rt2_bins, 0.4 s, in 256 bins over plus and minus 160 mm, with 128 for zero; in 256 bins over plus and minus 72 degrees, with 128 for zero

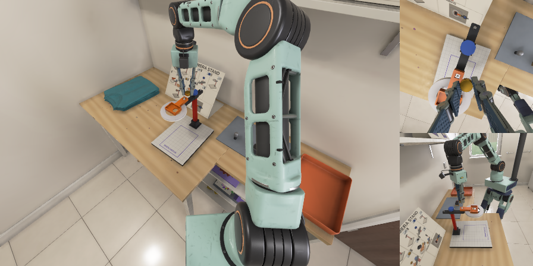R 595 149 327, 0 0 -100, -11 -99 0, 25. Base. Camera -4 130 753, 63 -4 -78, -6 -100 0

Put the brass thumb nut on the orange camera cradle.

0 137 141 116 128 128 138 255 128 128 128
